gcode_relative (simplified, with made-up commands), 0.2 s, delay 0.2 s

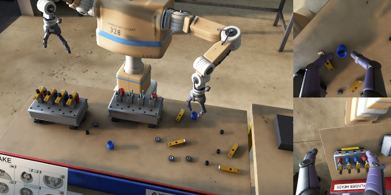R 324 -305 298, 0 0 -100, 0 100 0, 126, tips 0 -74 146, 0 74 147. L 283 468 52, 0 0 -100, 47 88 0, 45, tips 0 32 146, 0 -31 146. Base. Camera 1366 585 1142, -69 -25 -68, -35 94 1

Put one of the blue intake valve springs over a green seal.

T2 G91 G1 X-0.3 Y-0.2 Z-4.5
